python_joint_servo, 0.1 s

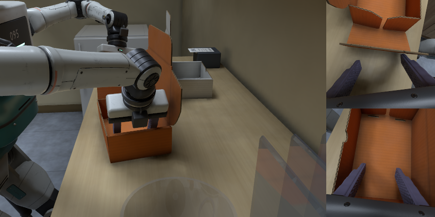R joints 106 46 -113 98 -52 61 -64, 448 -113 19, -12 49 -86, 97 23 0, 71. L joints 106 63 -106 122 -68 61 -6, 380 144 33, 1 -48 -88, -86 -45 24, 95. Torso joints 273. Base. Camera 503 -768 401, 3 91 -41, 100 -3 0
right.servo_j([1.855, 0.794, -1.977, 1.714, -0.912, 1.070, -1.119])
right.gripper.move(0.071)
left.servo_j([1.842, 1.103, -1.843, 2.130, -1.193, 1.066, -0.112])
left.gripper.move(0.095)
torso.move(0.273)
base.move(0.000, 0.000, 0.000)

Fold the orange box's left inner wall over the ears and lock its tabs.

right.servo_j([1.840, 0.789, -1.988, 1.713, -0.927, 1.054, -1.122])
left.servo_j([1.814, 1.011, -1.810, 1.994, -1.020, 1.138, -0.125])
